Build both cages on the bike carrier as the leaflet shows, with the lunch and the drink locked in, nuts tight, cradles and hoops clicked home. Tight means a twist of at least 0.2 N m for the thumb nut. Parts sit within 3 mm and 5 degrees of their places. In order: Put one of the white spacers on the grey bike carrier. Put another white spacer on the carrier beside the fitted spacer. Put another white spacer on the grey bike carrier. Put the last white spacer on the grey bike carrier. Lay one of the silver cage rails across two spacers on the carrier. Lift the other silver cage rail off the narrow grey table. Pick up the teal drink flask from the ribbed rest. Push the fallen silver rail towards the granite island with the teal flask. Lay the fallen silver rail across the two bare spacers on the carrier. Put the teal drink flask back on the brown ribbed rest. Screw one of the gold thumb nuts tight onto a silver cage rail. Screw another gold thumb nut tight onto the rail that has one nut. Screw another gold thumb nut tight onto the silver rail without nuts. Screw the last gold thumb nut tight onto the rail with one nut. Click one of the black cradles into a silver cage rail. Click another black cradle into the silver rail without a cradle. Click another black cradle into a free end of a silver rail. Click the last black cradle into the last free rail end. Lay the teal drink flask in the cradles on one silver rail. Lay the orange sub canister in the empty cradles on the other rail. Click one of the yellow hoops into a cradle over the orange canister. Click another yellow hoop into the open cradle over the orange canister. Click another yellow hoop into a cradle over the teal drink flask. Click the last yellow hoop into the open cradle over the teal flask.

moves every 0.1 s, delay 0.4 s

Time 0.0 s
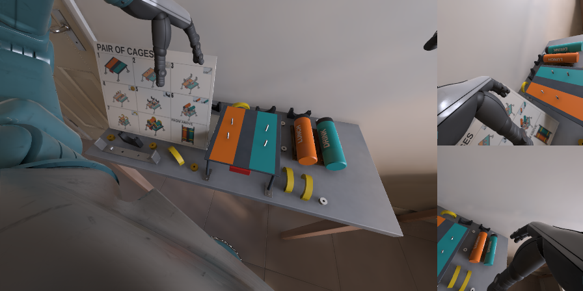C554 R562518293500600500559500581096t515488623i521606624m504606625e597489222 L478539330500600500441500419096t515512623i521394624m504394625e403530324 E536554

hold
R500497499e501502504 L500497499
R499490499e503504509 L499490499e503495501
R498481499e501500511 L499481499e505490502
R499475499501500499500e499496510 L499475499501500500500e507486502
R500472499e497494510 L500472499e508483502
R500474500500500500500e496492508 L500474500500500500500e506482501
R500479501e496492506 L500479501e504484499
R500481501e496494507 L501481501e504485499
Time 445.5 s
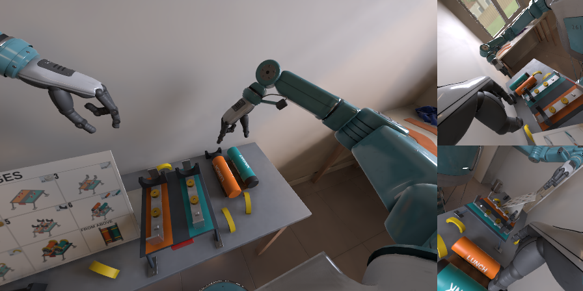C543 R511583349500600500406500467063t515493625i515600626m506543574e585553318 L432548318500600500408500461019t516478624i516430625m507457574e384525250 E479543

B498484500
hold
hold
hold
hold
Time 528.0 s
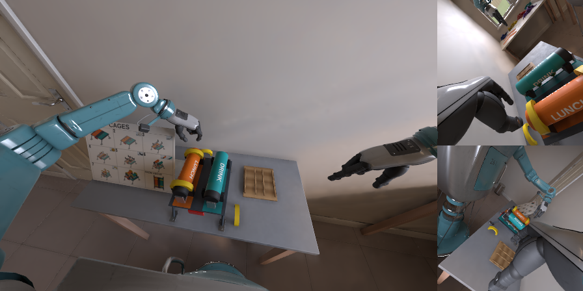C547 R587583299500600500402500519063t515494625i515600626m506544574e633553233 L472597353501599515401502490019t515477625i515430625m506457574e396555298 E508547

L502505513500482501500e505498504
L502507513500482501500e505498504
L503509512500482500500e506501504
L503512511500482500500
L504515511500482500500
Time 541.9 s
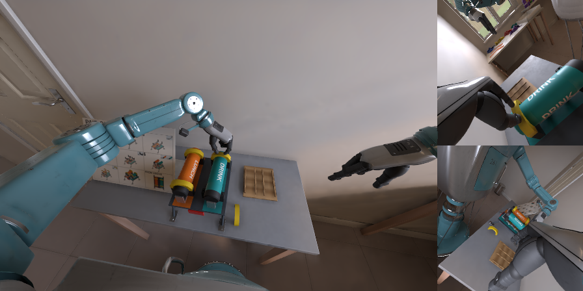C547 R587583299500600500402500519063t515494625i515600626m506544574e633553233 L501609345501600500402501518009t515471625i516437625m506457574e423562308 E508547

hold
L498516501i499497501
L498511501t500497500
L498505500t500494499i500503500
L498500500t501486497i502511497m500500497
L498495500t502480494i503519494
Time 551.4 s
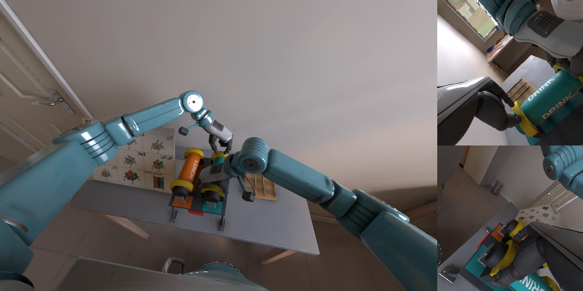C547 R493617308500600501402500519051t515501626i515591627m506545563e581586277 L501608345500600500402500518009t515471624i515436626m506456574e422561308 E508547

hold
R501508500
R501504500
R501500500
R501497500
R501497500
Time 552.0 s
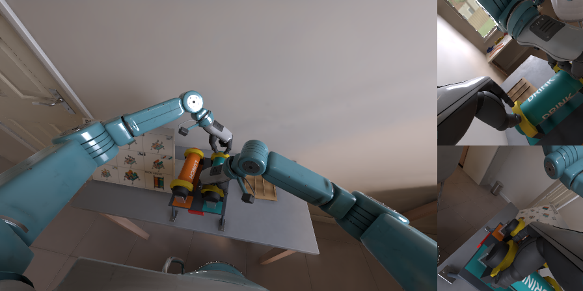C547 R493618309499600502402499519052t514500625i514590627m506545563e581586277 L501608345500600500402500518009t515471624i515436626m506456574e422561308 E508547

hold
hold
R500498500t501517501i501484501
R500499500t500499500i500499500 L500500500
R500500500i500501500
Rt500498500i500501500
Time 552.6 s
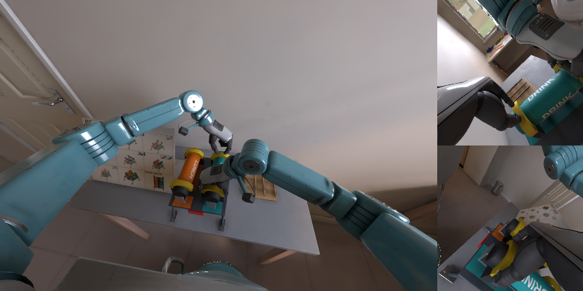C547 R493617308499600501402499519054t515500625i515592627m506545563e581586277 L500608345500600500402500518009t515471624i515436626m506456574e422561308 E508547

Rt500499500i500501500
R500499500t500498500i500501500
R500494500t500493498i500508498m500499504
R500488500t500499500i500504500m500499506
R500486500t500499500m500500506
R500488499t501501500i501499500m500500506
R500493500t501499500i501500500m500500505
Rm500500504
Ri500504499
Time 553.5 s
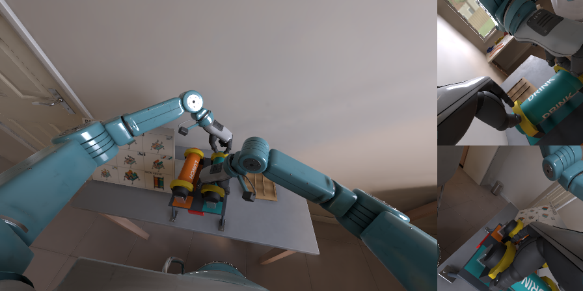C547 R493614308500600502402499519062t514494625i514600626m506543567e581584278 L500608345500600500402500518009t515471624i515436626m506456574e422561308 E508547

R500500500i500504499
R501498499m500500501 L499498500
R503488498 L496488501500499500500e494491501
R506477497 L491477502500497500500
R516468492 L480467504500494500500
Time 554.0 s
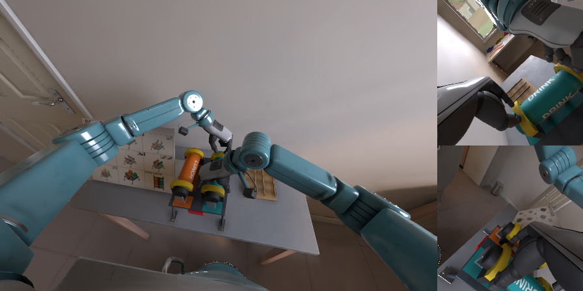C547 R493611308500600501402499519061t515494625i515597626m506544573e581583279 L501608345500600500402500518009t515471624i515436626m506456574e422561308 E508547

R528464488t500498499i500502499 L471461505500492500500
R535464486499500500500 L465461507500490500500
R537466486 L462463509500489500500
R538467486t500499500 L460466510499489500500
R536467486499500499500 L461468510499490500500e477483491
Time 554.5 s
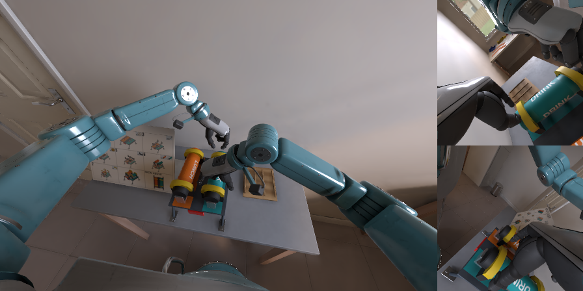C547 R499601306499600502402499519063t515494625i515599626m506544574e587578280 L494597346500600500401500512009t515471624i515436626m506456574e415554307 E508547

R529473488 L468475509500492500500e482486492
R521481492 L477484507500494500500e487489494
R511490496 L488493504500496500500e493494497
Le498499499
hold
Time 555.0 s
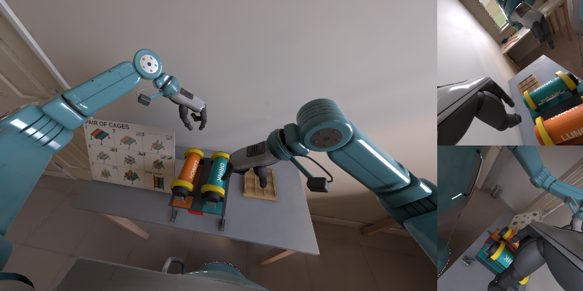C547 R518583299500600501402499519064t515492624i515597626m506544574e602570276 L474578351500600500400500493009t515471624i515436626m506456574e401546302 E508547

hold
hold
hold
hold
hold
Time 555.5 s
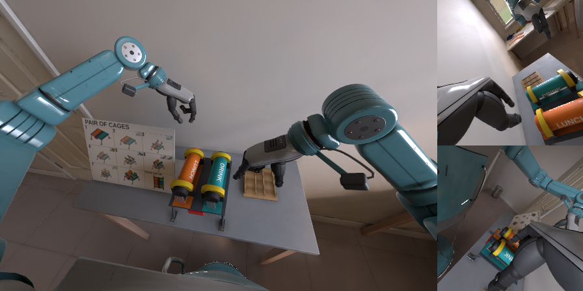C547 R522579297500600501402500519063t515492624i515597626m506544574e603568276 L470575352500600500401500488009t515471624i515436626m506456574e399545301 E508547

hold
hold
hold
hold
hold
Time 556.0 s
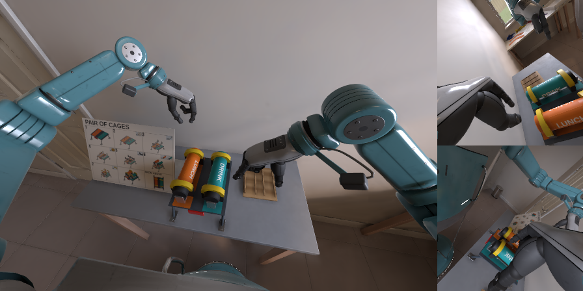C547 R522579297500600500402500519063t515492624i515597626m506544574e603568276 L470575352500600500401500488009t515471624i515436626m506456574e399545301 E508547

hold
hold
hold
hold
hold
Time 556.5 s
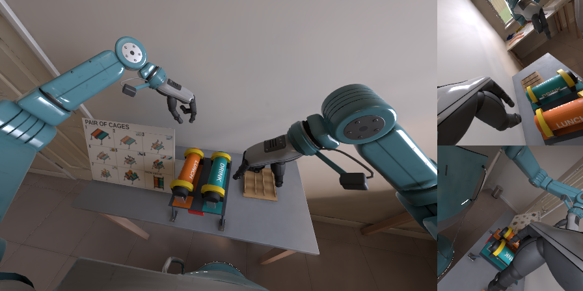C547 R522579297500600500402500519063t515492624i515597626m506544574e603568276 L470575352500600500401500488009t515471624i515436626m506456574e399545301 E508547

done
